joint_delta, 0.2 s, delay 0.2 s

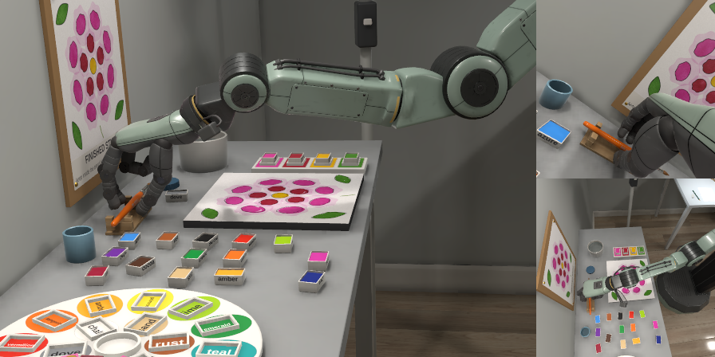R joints -21 45 56 -21 -49 26, 878 265 32, 31 2 -95, 95 3 31, 22, tips 19 35 149, 30 77 150, 8 77 150, -13 49 79. Torso joints 532. Camera 356 1390 425, 25 -93 -29, -97 -24 -5

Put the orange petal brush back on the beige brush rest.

R497509568517427470513t500492500i500508500m500509500r500500500
